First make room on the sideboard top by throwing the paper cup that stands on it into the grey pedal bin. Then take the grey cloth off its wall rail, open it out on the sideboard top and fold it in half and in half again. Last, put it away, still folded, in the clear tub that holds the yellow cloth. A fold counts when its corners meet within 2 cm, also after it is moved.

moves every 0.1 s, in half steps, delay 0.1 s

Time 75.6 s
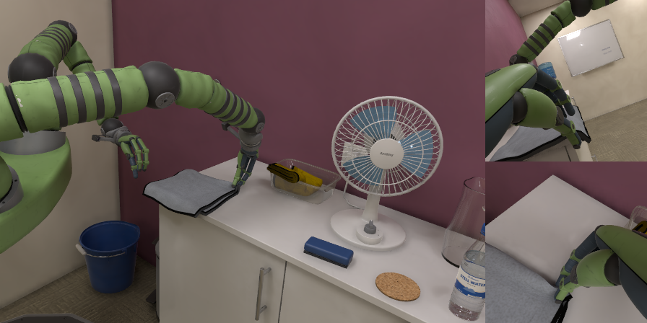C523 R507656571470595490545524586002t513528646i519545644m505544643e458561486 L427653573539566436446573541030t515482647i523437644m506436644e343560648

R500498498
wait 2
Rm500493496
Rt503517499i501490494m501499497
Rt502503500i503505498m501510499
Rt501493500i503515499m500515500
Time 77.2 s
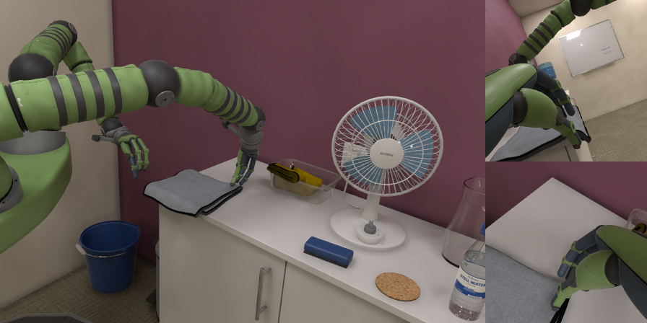C523 R507652571471595491546522586032t515518647i523564644m506564643e458556484 L427653573539566436446573541030t515482647i523437644m506436644e343560648

R470430455521504481500
R461442443526504478500
R451458433531504473500
R445474422537506470500
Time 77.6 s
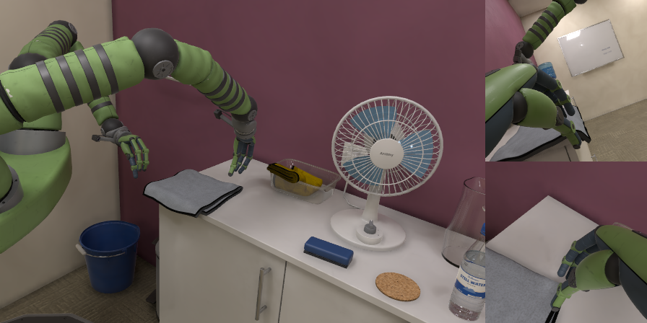C523 R504642566481598503549507587032t515517647i523564644m506564643e458536470 L427653573539566436446573541030t515482647i523437644m506436644e343560648

R434488412542506465500
R426498401547508462500
R418506393553508458500
R413510389556508456500
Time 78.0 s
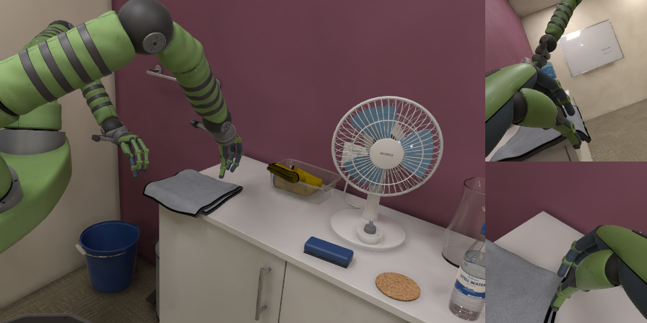C523 R496640554500597525551479583032t515517647i523564644m506564643e459526451 L427653573539566436446573541030t515482647i523437644m506436644e343560648

R411512388558508453500
R409516388558508453500
R412530392554508456500
R414548393551508461500
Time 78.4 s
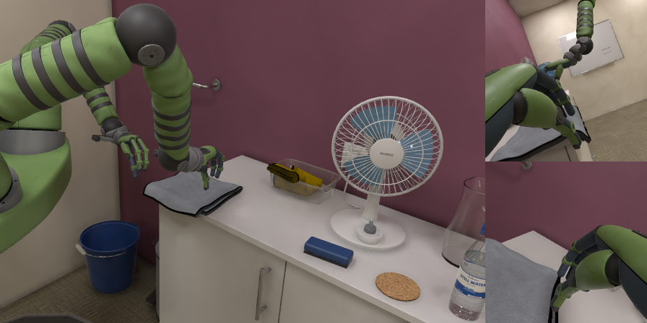C523 R484642538525582551544443570032t515517647i523564644m506564643e466536435 L427653573539566436446573541030t515482647i523437644m506436644e343560648

R417574399546508466500
R418598403541506469500
R435588424530506477500e527676474
R457560452519502486500
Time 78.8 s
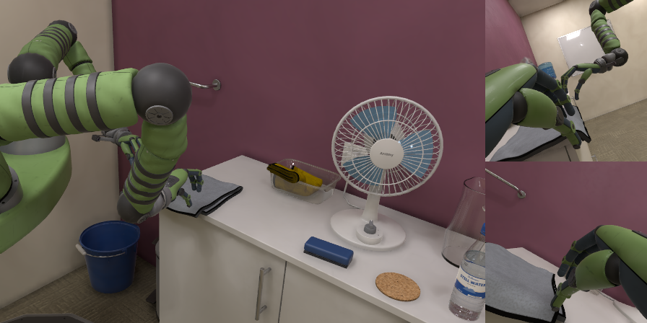C523 R473652523541562567533422552032t515517647i523564644m506564643e473563427 L427653573539566436446573542030t515482647i523437644m506436644e343560648

hold
R490510492504500497500
hold
hold
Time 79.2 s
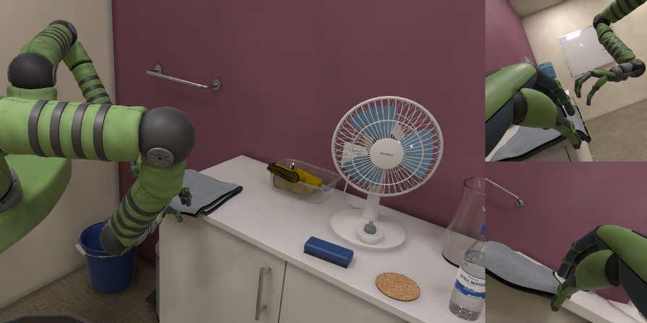C523 R469657520544556570530417547032t515517647i523564644m506564643e474570427 L427653573539566436446573541030t515482647i523437644m506436644e343560648

R506508507 L512514489
R512514518 L526530480
R518518527 L537542474e527566511
R519518531 L541542471e528572508
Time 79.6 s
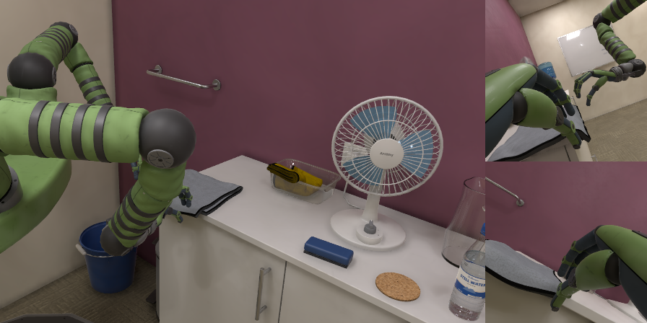C523 R470659521545556570530417547032t515517647i523564644m506564643e474572428 L429655572539566436446573541030t515482647i523437644m506436644e346566649

R518516529 L537534472e526560507
R518512529 L533522473t500499500i500501499e522552508
R517508523t500504501i500498500m500499500 L528514476t500495500i500504499m500502499
R514504518t500501500i500499500 L521506481t500499500i500501500m500501500
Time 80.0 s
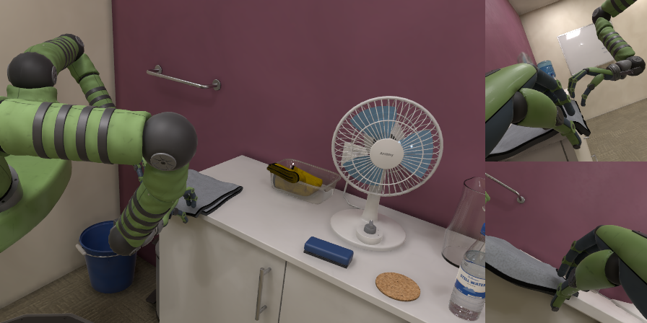C523 R474661526544556570530417547032t515517647i523564644m506564643e474574431 L435661568539566436446573541029t515481647i523438644m506436644e349574650

Rt500504500i500498499 Lm500501500
Rt500508500i499495498m500498499 L505498493
Rt500499499i500501500m500499500
Rt500499499i500500501m500498500 Lt500498500i500502500m500503500
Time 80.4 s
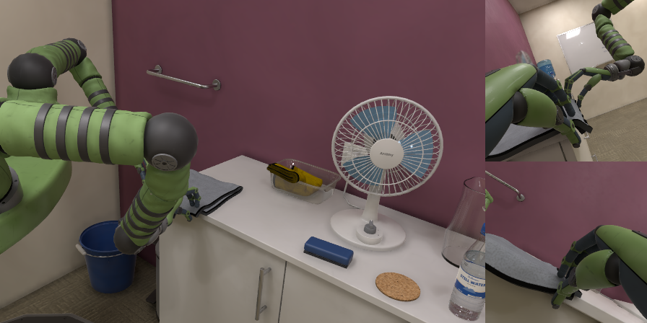C523 R475662528545556570530417547022t515524647i522560642m506562643e474574432 L437661566539566436446573541027t515480647i523438644m506437644e350575650

R500496500t500503500m500499500 Lt500495500i500503499m500502499
Rt500511500i500495498m500498499 Lt500498500i500502500m500502500
Rt500513500i499493498m500497499
Rt500507500i500495499
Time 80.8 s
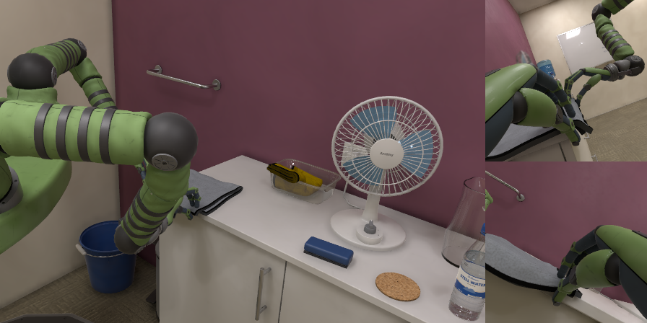C523 R475661528544556570530417547015t515529647i523558642m506561643e474574432 L437661566539566436446573541022t515477647i523441644m506439643e350576650

Rt500503500i500497500m500497500 L500496498t500499500
Rt500500499i500499501m500497501 Lt500491500i500505498m500502499
R498496498t500499500i500500501 Lt501483500i499509497m500505498
Ri500500501 Lt501480499i498511496m500507497
